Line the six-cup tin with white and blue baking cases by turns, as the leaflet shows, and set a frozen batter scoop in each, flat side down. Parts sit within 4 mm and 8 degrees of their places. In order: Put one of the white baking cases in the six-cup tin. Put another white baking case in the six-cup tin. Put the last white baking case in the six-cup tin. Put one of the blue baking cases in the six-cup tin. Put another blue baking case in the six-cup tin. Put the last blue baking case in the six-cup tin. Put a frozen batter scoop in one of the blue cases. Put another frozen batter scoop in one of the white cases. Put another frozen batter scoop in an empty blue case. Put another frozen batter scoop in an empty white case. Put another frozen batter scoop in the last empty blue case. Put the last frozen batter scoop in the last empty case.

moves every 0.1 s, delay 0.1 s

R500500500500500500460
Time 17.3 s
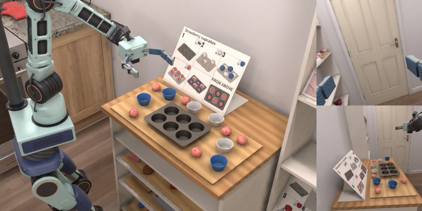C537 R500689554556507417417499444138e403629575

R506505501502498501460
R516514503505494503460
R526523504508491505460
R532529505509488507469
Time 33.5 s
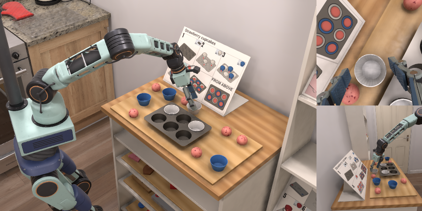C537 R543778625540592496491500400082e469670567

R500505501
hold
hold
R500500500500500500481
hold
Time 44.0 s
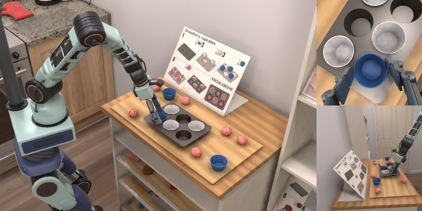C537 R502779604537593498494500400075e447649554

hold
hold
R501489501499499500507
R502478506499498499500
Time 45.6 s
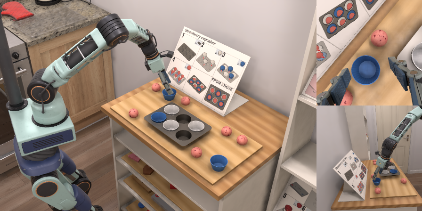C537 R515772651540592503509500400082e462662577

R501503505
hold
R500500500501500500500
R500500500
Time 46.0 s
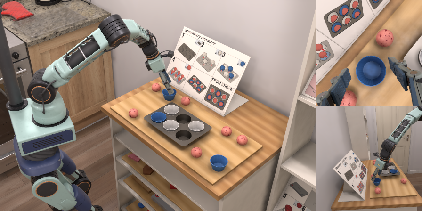C537 R515773653540592504511499401082e464664580

R500502500
R499508500
R499515500
R499515500e506509502
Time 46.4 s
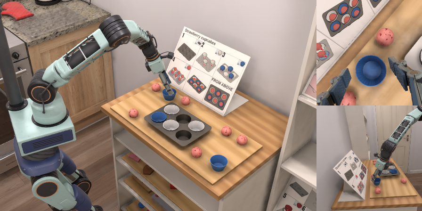C537 R515776653540592504511500401082e464664580

R500510500
R500505499
hold
hold
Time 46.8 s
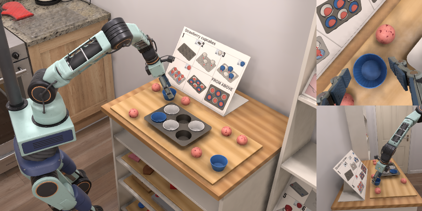C537 R515779653540591504511500401082e466667580

R500500500500500500481
hold
hold
hold
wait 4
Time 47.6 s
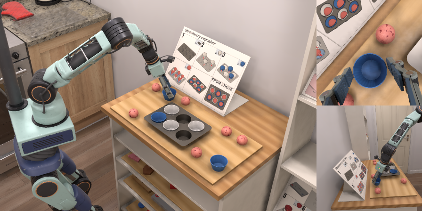C537 R515779653540591504511500401068e466667580

R500500500500500500495
hold
hold
hold
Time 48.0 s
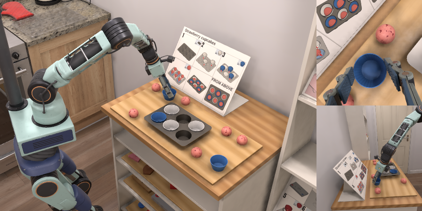C537 R515779653540591504511500401065e466667580

R500486500
R501472498
R504464487500502500500
R508466473500504500500e486481476
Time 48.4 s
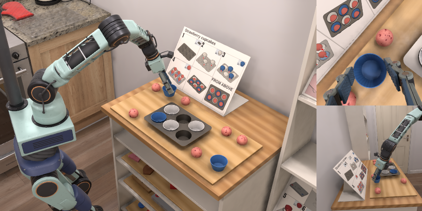C537 R515772652540591504510500401065e464664579

R511479461500505501500e489486470
R515493452500505501500e490490470
R516500449500504500500e490492471
R515501449499504500500e490494472
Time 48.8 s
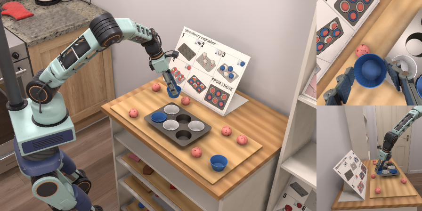C537 R521764634540592502503500400065e458657567

R515500449499505500500e490496473
R515501450500505500500e491497475
R514504455500504500500e493499478
R511506463499504500500e496501483
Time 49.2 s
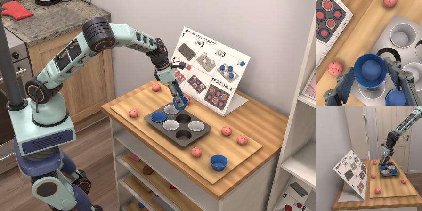C537 R527764612540592499497500400065e453655555

R508508474
R504509486
R501506495500501500500
hold
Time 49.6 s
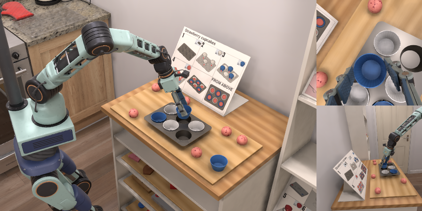C537 R530768602540592497494500400065e453656549

hold
hold
R501514500
R501527500
R501526501
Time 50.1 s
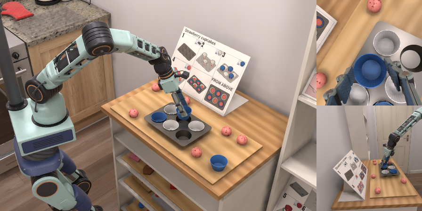C537 R530770602540592497493500400065e454657550

R500516500
R499508499
R499504500500500500511
hold
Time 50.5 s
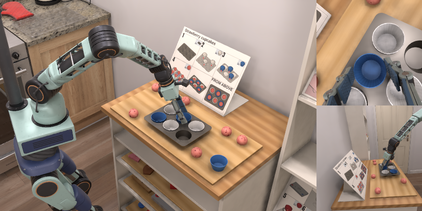C537 R530778602540592497493500400065e458660551

R500500500
hold
hold
hold
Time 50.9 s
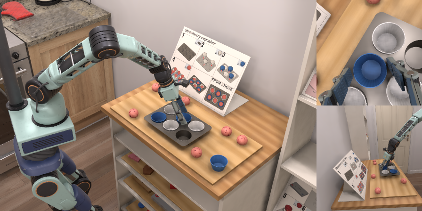C537 R530779602540592497493500400076e458660551

R501489498500500500507
R503478493
R510479479e488494483
R517487464500501499500e490500476
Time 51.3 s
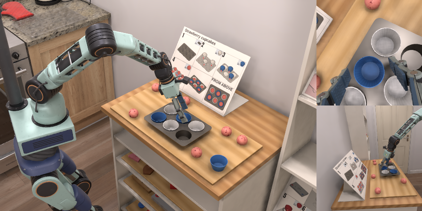C537 R531773600540592497493500400083e455658550

R521495457
R521498456
R521500455
R521501455
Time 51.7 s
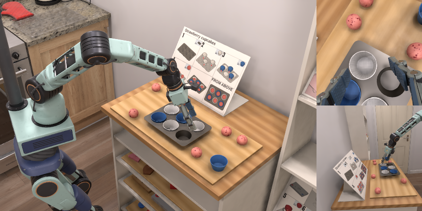C537 R539770581540591497492500400083e452659540

R521500455500501499500e497513476
R521500456
R521500455
R521500456500501499500
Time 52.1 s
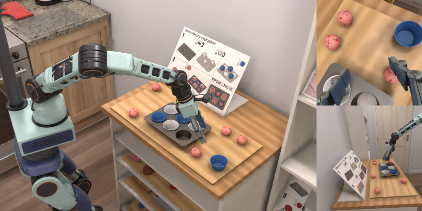C537 R548771562541591497492500400083e451665530

R520500456
R520501457e501519482
R518503462e502519485
R515505469499501499500e503516489
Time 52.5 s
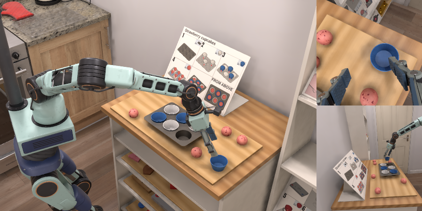C537 R557771543541591497491501400083e451673522

R510506480e503511494
R505506489
R502504495
hold
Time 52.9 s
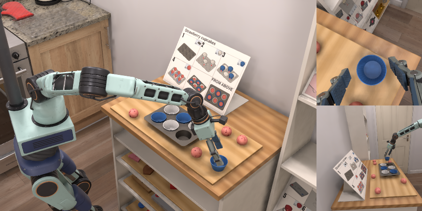C537 R561773535542591496490500400083e452678518

hold
hold
R500508501
R500515501
R500515501
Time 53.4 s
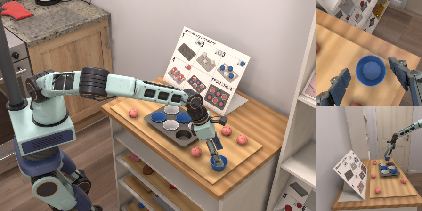C537 R561775535542591496490500400083e453679518

R500510500
R500505500
hold
hold
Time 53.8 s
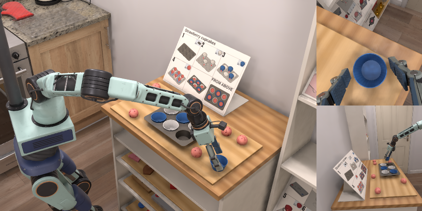C537 R561780535542591496490500400083e454681518

R500500500500500500480
hold
hold
hold
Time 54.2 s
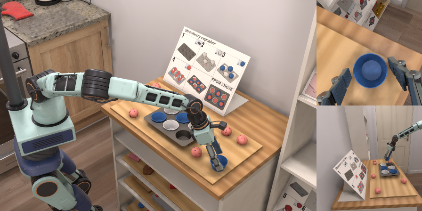C537 R561780535542591496490500400075e454681519

hold
hold
R500500500500500500494
hold
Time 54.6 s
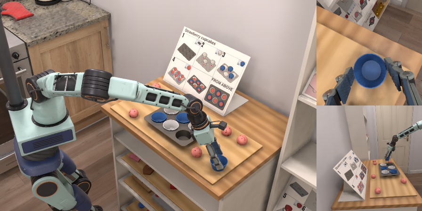C537 R561780535542591496490500400066e454681519

hold
hold
hold
R500486500
R499472501
